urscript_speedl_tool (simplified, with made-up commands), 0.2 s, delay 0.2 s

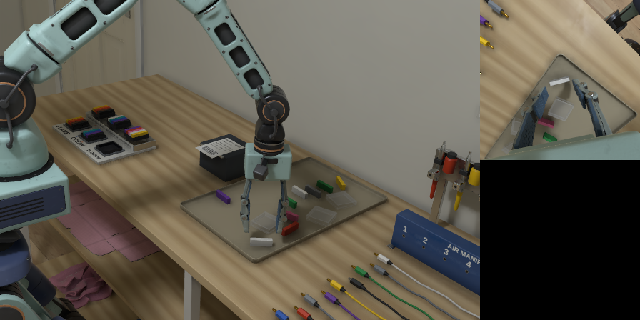R 92 712 1108, 1 100 -1, -100 1 -3, 60. Base. Camera 1533, 3 45 89, 100 -6 0

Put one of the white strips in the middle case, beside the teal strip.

speedl(in_tool([-0.001, 0.004, 0.035, 0.00, -0.04, 0.00]), a=5)
rq_move(144)
set_base([0.000, 0.000, 0.00])
